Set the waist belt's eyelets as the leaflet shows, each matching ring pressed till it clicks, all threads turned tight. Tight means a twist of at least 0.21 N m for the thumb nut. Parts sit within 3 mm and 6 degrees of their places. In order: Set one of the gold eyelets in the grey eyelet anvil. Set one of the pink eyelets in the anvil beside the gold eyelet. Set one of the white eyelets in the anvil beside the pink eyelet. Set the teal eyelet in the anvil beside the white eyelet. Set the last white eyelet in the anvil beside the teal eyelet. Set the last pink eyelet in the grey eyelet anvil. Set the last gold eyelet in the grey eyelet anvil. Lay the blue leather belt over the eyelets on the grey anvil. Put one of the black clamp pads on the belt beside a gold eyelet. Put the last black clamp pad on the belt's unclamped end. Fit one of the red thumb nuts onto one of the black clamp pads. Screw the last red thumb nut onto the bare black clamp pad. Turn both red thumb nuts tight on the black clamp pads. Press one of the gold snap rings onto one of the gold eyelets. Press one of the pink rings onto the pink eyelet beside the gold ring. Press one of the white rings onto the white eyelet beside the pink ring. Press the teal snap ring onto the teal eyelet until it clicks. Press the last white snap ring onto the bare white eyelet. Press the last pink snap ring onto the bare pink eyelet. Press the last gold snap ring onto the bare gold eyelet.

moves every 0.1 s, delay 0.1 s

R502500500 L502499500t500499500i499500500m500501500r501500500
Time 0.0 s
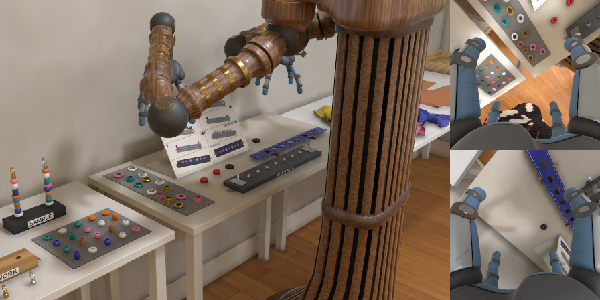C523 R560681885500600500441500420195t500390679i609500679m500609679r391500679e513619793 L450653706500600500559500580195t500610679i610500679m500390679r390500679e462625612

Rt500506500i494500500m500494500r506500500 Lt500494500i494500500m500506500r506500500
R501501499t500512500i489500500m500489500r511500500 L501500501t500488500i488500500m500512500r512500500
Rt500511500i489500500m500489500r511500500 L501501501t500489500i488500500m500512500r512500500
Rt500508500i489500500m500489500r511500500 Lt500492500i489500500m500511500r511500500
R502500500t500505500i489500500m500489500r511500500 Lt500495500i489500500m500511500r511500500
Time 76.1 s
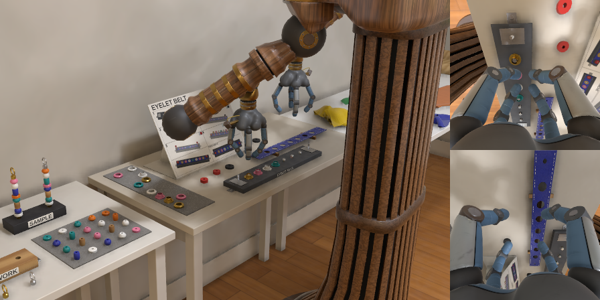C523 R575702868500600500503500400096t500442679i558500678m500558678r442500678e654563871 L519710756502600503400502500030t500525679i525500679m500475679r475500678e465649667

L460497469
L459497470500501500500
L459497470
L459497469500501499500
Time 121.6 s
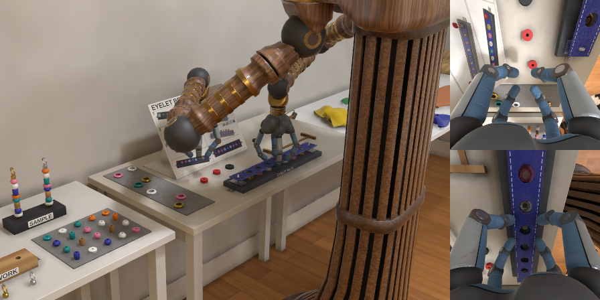C523 R550723778501600501505501400065t500458677i544503677m503543677r458497677e600625864 L475708751500600500600500503042t500531678i531500679m500470679r470500679e469651648

R501507499
R501505499
R500502499
R499500499
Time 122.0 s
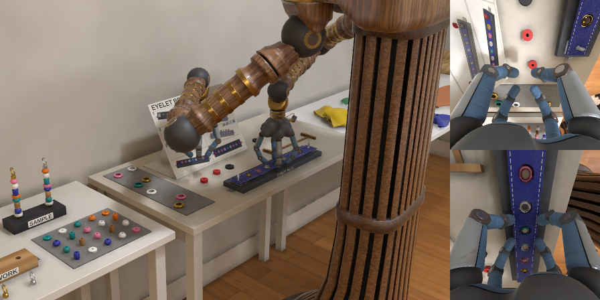C523 R550726778501600501505501400065t500458677i544503677m503543677r458497677e600627863 L475708751500600500600500503042t500531678i531500679m500470679r470500679e469651648

R500500498
R502500498
R503500499
R503500500
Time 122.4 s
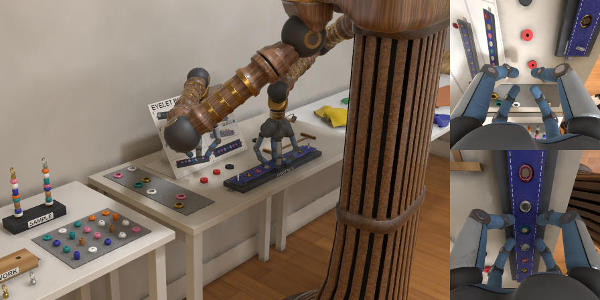C523 R550726778501600501505501400065t500458677i544503677m503543677r458497677e600627863 L475708751500600500600500503042t500531678i531500679m500470679r470500679e469651648

R503500501
R503500502
R501500502
R500501502
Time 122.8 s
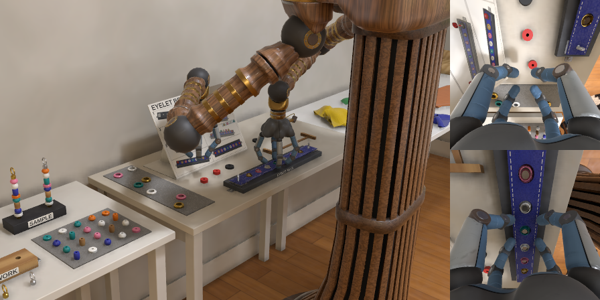C523 R550726778501600501505501400065t500458677i544503677m503543677r458497677e600627863 L475708751500600500600500503042t500531678i531500679m500470679r470500679e469651648

R499501501
R498500500
R499500498499500501500
R500501497
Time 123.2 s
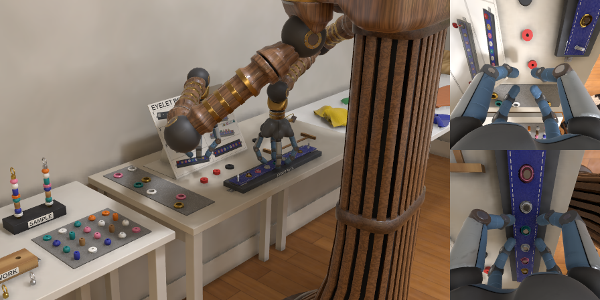C523 R549726778501600501505501400065t500459677i544503677m503543677r458497677e600627863 L475708751500600500600500503042t500531678i531500679m500470679r470500679e469651648

R501500497
R502499498
R502500499
R502500501
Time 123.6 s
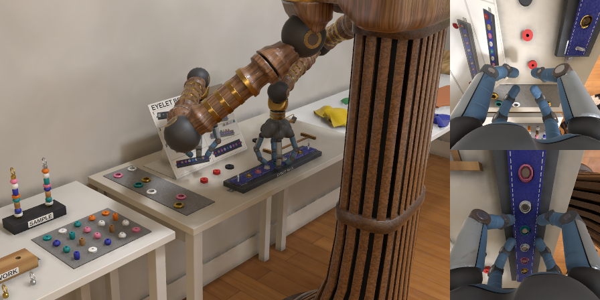C523 R550727778501600500505500400065t500458677i544503677m503543677r458497677e600627863 L475708751500600500600500503042t500531678i531500679m500470679r470500679e469651648

R501500501
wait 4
Rt500510496i484497494m497485494r515503494
R501499499t500500499i495497498m497495498r504503498
Rt500490501i507497501m497507501r492503501
R501499500t500487502i511497502m497512502r487503502
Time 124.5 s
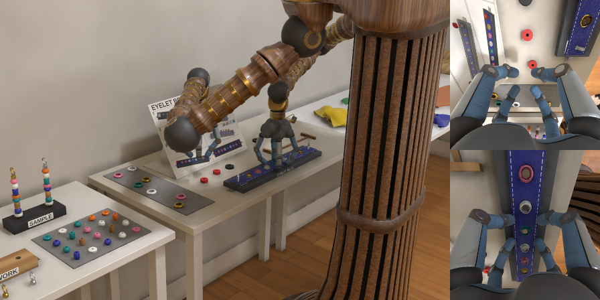C523 R550727778501600500505500400066t500457677i544503677m503543677r457496677e600627863 L475708751500600500600500503042t500531678i531500679m500470679r470500679e469651648

Rt500486502i513497502m497514502r486504502
R501498500t500493501i508499501m499508501
R501490499t500498500i503500500r497501500
R501481499t500501500m501500500
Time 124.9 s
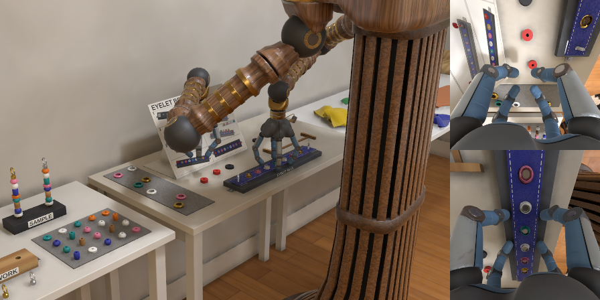C523 R550726778500600500505500400093t500444679i556500679m500556679r444500679e601627863 L475708751500600500600500503042t500531678i531500679m500470679r470500679e469651648

R501478499r501500500
R501480500i499500500
R501484500
R501489499
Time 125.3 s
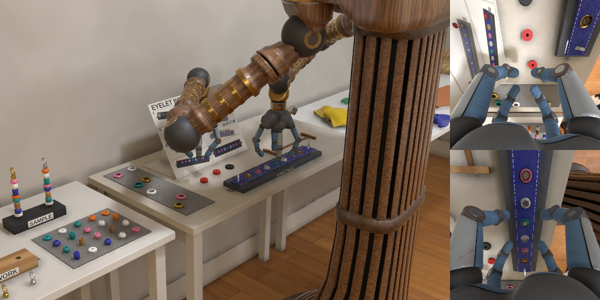C523 R550717778500600500505500400092t500445679i556500679m500556679r444500679e600623865 L475708751500600500600500503042t500531678i531500679m500470679r470500679e469651648

R500494499
hold
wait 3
Rt500497501i505500501m500502501r496500501
Rt500484504i521500503m500515504r477500504
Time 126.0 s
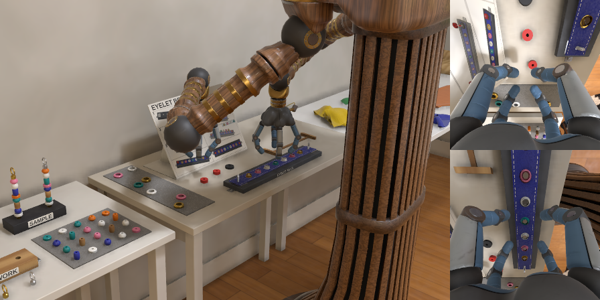C523 R550715778500600500505500400092t500445679i555500679m500556679r444500679e600621866 L475708751500600500600500503042t500531678i531500679m500470679r470500679e469651648

Rt500465504i552500500m500534504r444500499
Rt500457500i575500484m500546500r431500488
Rt500466497i566500476m500538496r444500481
Rt500479496i533500484
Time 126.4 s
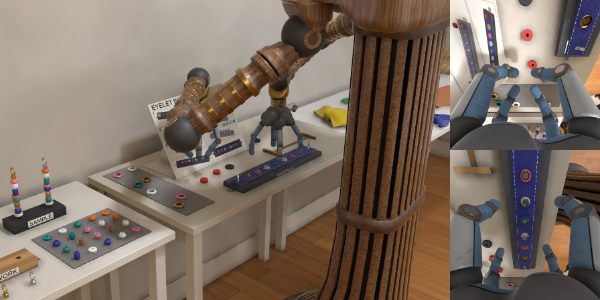C523 R550715778500600500505500400158t500411683i605500680m500588683r393500680e600621866 L475708751500600500600500503042t500531678i531500679m500470679r470500679e469651648

Rt500490497i516500488r484500489
Ri507500494r490500493
Rt500500499i506500495r493500495
Rr494500495
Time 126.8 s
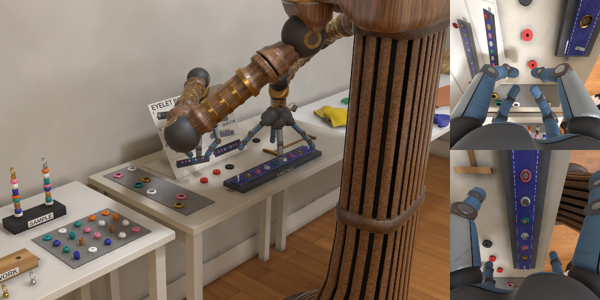C523 R550715778500600500505500400195t500390679i643500660m500609679r360500662e600621866 L475708751500600500600500503042t500531678i531500679m500470679r470500679e469651648

R499499500500502500500t500509500m500495500 L494499497
R496499500500505500500t500513500m500489500 L482499493
R493500500500507500500t500512500m500488500 L470500489
R492500500500509500500t500508500m500489500 L463500485
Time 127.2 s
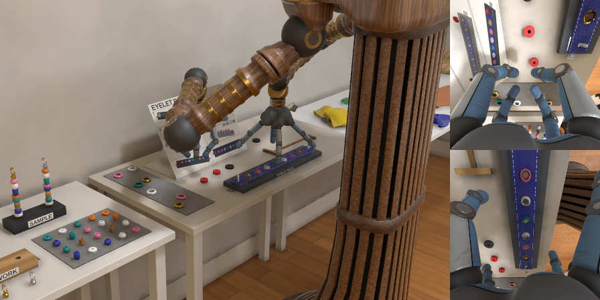C523 R549715778500600500501500400185t500399679i646500657m500603679r354500658e600622865 L472708750500600500600500503042t500531678i531500679m500470679r470500679e468650647

R492499500501510500500t500505500m500489500 L462500484e494488488
R492499501501510500500t500504500m500489500 L466500487e493488491
R492500500500510500500t500505500m500489500 L473499490
R493500500500510501500t500507500m500489500 L482499493
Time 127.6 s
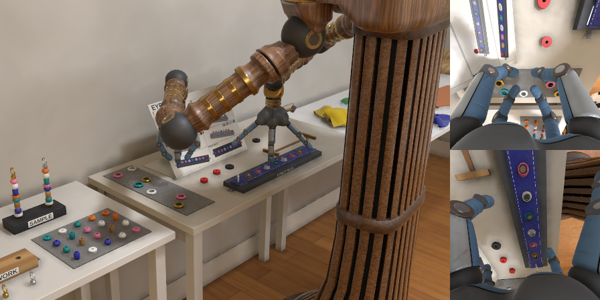C523 R545715779501600501486501401161t500408679i646500657m500589679r354500657e600625864 L455708744500600500600500503042t500531678i531500679m500470679r470500679e466645641

R494499501500510501500t500508500m500489500 L490499495
R493499501500510500500t500508500m500489500 L497499498
R492500500500510500500t500508500m500488500
R492500500500510500500t500508500m500488500
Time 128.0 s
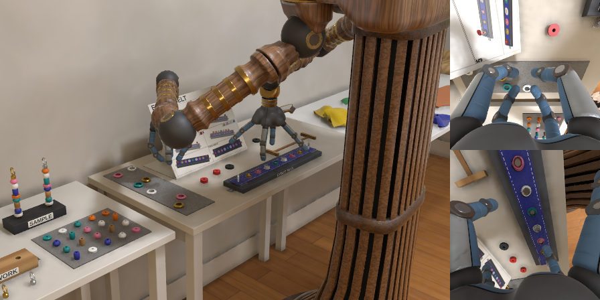C523 R541715779501600500471500404138t500417679i646500657m500575679r354500657e600629862 L449708742500600500600500503042t500531678i531500679m500470679r470500679e466644639

R493499501500510501500t500508500m500488500
R493499501500510501500t500508500m500488500
R493500501500510500500t500509500m500488500
R493500500500510500500t500512500m500487500
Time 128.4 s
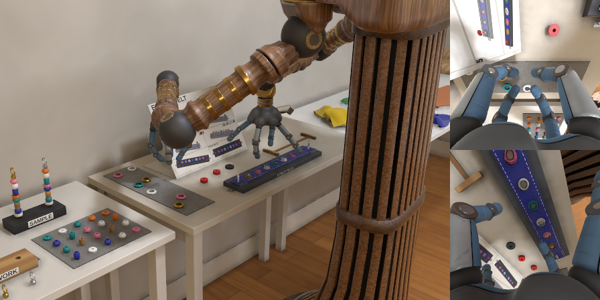C523 R537715779500600500456500410114t500427679i646500657m500561679r354500657e600633861 L449708742500600500600500503042t500531678i531500679m500470679r470500679e466644639

R492499500500510501500t500512500m500487498
R492499500500510501500t500512500m500487493
R493500501501510500500t500512500m500488489
R493500501501510500500t500512500m500489486
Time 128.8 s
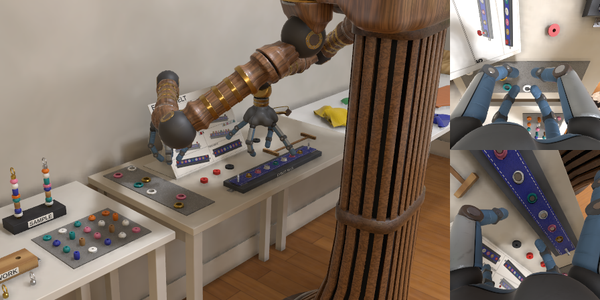C523 R533715779500600500442500419083t500442679i646500657m500545677r354500657e600636859 L449708742500600500600500503042t500531678i531500679m500470679r470500679e466644639

R493499500500510500500t500512495m500496494e497504496
R492499501500510500500t500512490m500496495
R492499501500510501500t500511487
R493500500500510501500t500509493
